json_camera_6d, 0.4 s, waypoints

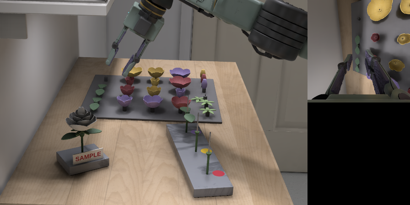R -84 -98 1266, -51 79 33, 86 48 17, 36. Base. Camera 1327, 3 -93 -37
{"arm": {"position": [-0.084, -0.098, 1.266], "rotation": [0.026, -0.372, 0.928, 0.860, 0.481, 0.169], "gripper": 0.036}, "base": [0.000, 0.000, 0.000]}

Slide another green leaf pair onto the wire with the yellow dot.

{"arm": {"position": [-0.116, -0.074, 1.295], "rotation": [0.039, -0.369, 0.929, 0.833, 0.525, 0.174], "gripper": 0.036}, "base": [0.000, 0.000, 0.000]}
